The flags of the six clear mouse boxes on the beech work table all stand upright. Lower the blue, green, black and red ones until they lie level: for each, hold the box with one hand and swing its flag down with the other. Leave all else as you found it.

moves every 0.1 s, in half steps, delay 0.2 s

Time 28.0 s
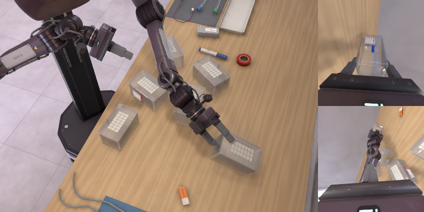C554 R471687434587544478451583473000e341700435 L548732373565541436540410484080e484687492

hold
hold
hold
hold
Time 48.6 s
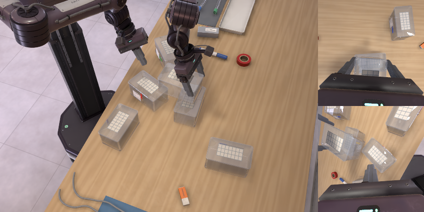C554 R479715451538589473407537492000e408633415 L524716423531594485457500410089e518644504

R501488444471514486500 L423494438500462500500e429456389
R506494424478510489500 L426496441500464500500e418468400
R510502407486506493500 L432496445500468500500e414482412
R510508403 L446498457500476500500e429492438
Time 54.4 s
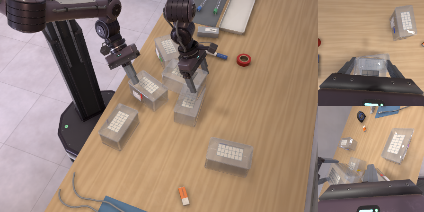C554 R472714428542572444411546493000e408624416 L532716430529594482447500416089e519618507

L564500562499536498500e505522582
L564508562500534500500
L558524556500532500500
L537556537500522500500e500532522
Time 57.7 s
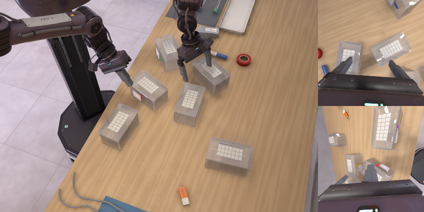C554 R466720430548584474419554524000e386629398 L527725447521594475422500437110e522628532

R481520508526510474500 L399500474501492502500
R483520507522508474500e434528486 L405500474501492502500
R485518506518508475500 L413502477501492502500
R489514505513506479500 L432502482500494500500
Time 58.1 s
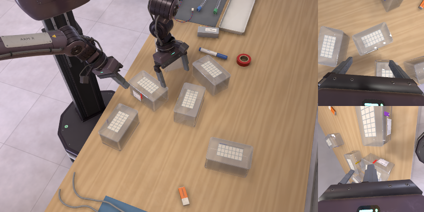C554 R462725432561578487432560543000e369637392 L505724441522595476427500432110e522628517

R493510503508504484500 L451504490500496500500
R496504502504502490500 L474500495500496500500
L491500499
hold
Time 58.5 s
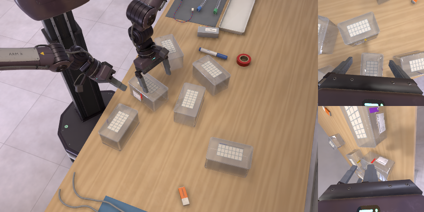C554 R460728433572569492444564552000e360642391 L490725437522595478430500429110e519629503

R499500503
L499498503
hold
R499500503 L498500501
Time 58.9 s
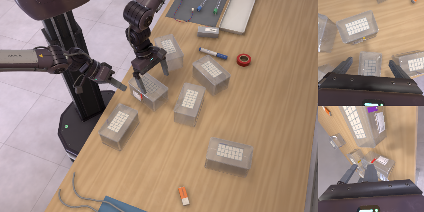C554 R460728433573568492445565553000e359642391 L489726436522595478431500428110e518629502

R508514503 L501516497
R517530504 L506536493
R526542505 L511550491e497520486
R528546506 L513556488500500500468e496524484
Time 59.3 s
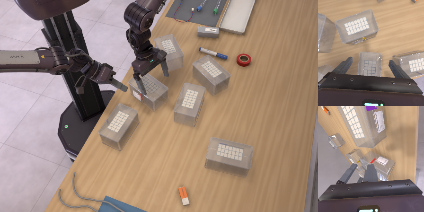C554 R461731433573568492445565553000e360643392 L489728436522595478431500428110e518630501

R524540505 L510548492e497520486
R515528505 L505534496e499516492
R506512504 L501514497
hold
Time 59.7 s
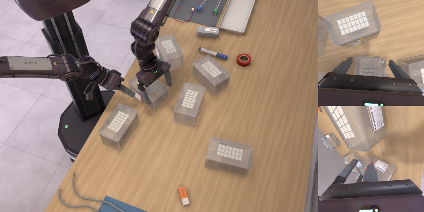C554 R467740434573568492445565553000e367650394 L492739434522595479431500428110e517635499

R497498499
hold
hold
L498498501
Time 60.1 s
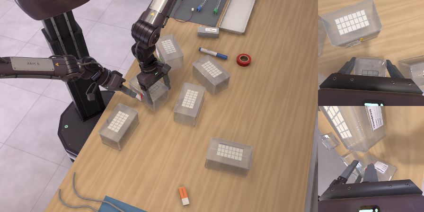C554 R468741434573568492445565553000e368651395 L492741433522595478431500428089e517636498

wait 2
R506500509
R512502514
R512502513
R509500505
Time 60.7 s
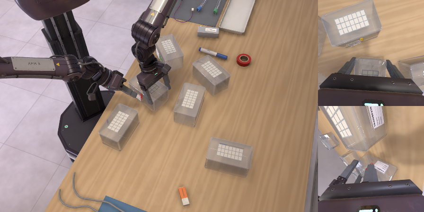C554 R469741434573568492445565553000e369651395 L492741433522595478431500428089e517636498

R512498493
R517498484e512496502
R521502478e513492501
R521504478
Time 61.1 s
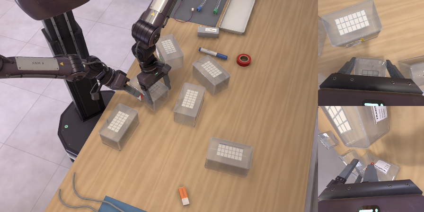C554 R472741434573568492445565553000e371653396 L492741433522595478431500428089e517636498

R518508482
R511512489
R505514496
R501512497
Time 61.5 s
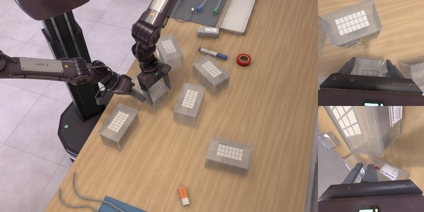C554 R477743430573568492445565553000e374652396 L492741433522595478431500428089e517636498

hold
hold
R491500493
R481492484
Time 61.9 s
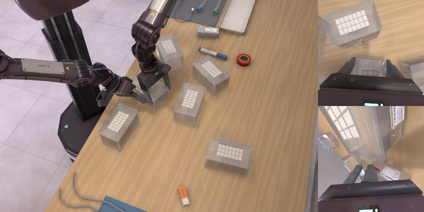C554 R477745430573568493445565553000e374654397 L492741433523595479431500428089e517636498

R470482473
R467472472
R476480484
hold
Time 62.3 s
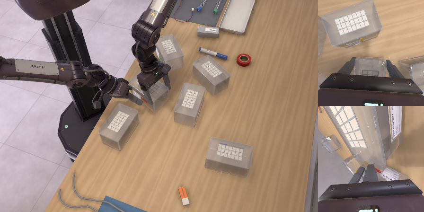C554 R473742425573568492445565553000e370651395 L492741433522595478431500428089e517636498

hold
hold
hold
R496498502 L498498501500502500521
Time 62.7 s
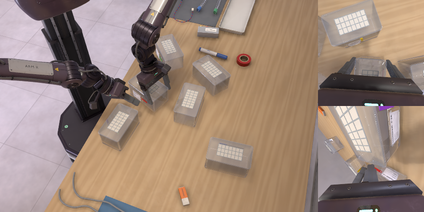C554 R471740424573568492445565553000e367649394 L492741433522595478431500428089e517636498

hold
L498498501500500500500
hold
hold
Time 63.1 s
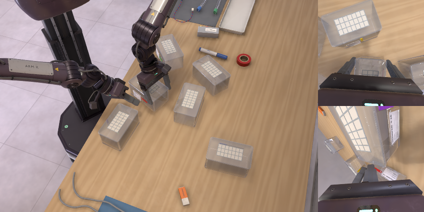C554 R471740424573568492445565553000e367649394 L492741433522595478430500428098e517636498

hold
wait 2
R490480502e496484495 L492478507
R479460502502500499540e481472490 L488454513
R464442502500500500540e462464487 L486434523
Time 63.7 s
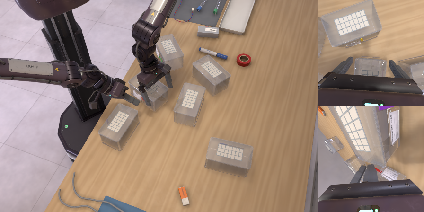C554 R471740424573568492445565553000e367649394 L492740433522595478430500428110e517636498

R451434501500500500540e449456486 L488426535
R445436499500500500540e442456489 L495430547
R445446497500500500540e441460494 L505440554
R455460495500500500540e447472498 L508456546
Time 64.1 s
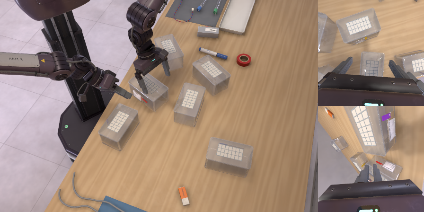C554 R463727424573568493445565553019e359641391 L490726439522595478430500428110e519630504

R468474496500500500540e461484501 L507472534
R484486498500500500540 L503486518
R493496499500500500540 L500494506
hold
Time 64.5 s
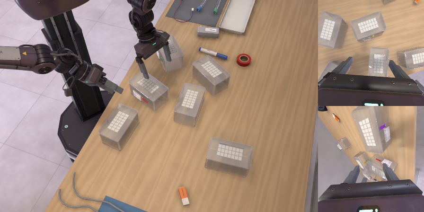C554 R454720423573568492445565553077e347635391 L492718448522595478430500428110e521625515

hold
R496498502
hold
hold
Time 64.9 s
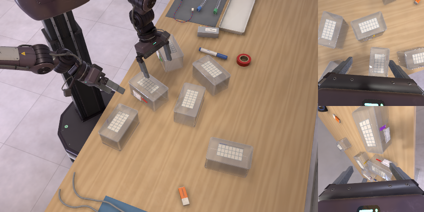C554 R454720423573568492445565553110e346634391 L492717448522595478430500428110e521625515

hold
L499500503
R501500502
hold
L498500501
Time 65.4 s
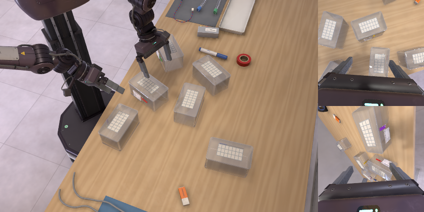C554 R454719423573568492445565553110e346634391 L492717448522595478430500428110e521625515

hold
hold
hold
hold
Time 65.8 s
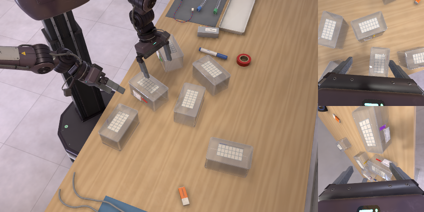C554 R454720423573568492445565553110e346634391 L492718448522595478430500428110e521625515

hold
hold
hold
hold
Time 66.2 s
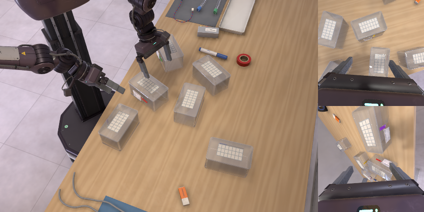C554 R454720423573568492445565553110e346634391 L492718448522595478430500428110e521625515

done
